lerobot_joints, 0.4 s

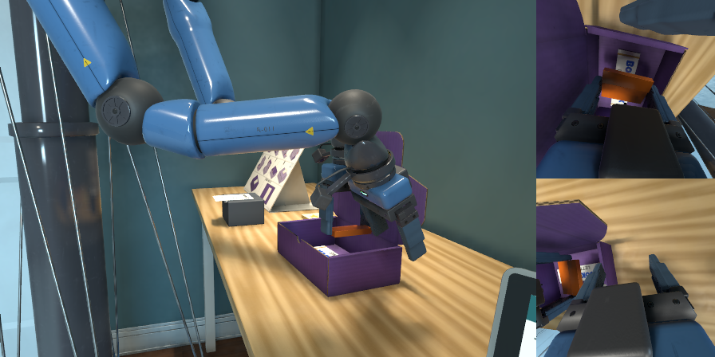R joints -13 21 74 20 -73 -28, 619 -16 120, 29 41 -87, 64 -75 -14, 80. L joints -16 17 82 0 -99 -34, 526 87 103, 1 0 -100, -76 -65 0, 81. Torso joints 762. Base. Camera 614 -622 309, -33 93 -16, 94 34 0
{"right_j1.pos": -13.0, "right_j2.pos": 21.4, "right_j3.pos": 73.8, "right_j4.pos": 20.2, "right_j5.pos": -72.7, "right_j6.pos": -27.5, "right_grip.pos": 85, "left_j1.pos": -16.1, "left_j2.pos": 17.4, "left_j3.pos": 82.1, "left_j4.pos": 0.0, "left_j5.pos": -99.2, "left_j6.pos": -33.6, "left_grip.pos": 86, "t1.pos": 761.6, "forward.pos": 0.0, "left.pos": 0.0, "turn_left.pos": 0.0}

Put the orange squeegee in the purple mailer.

{"right_j1.pos": -13.0, "right_j2.pos": 21.3, "right_j3.pos": 73.9, "right_j4.pos": 20.2, "right_j5.pos": -72.7, "right_j6.pos": -27.5, "right_grip.pos": 85, "left_j1.pos": -16.2, "left_j2.pos": 17.3, "left_j3.pos": 78.8, "left_j4.pos": 0.0, "left_j5.pos": -95.8, "left_j6.pos": -33.5, "left_grip.pos": 80, "t1.pos": 761.6, "forward.pos": 0.0, "left.pos": 0.1, "turn_left.pos": 0.0}
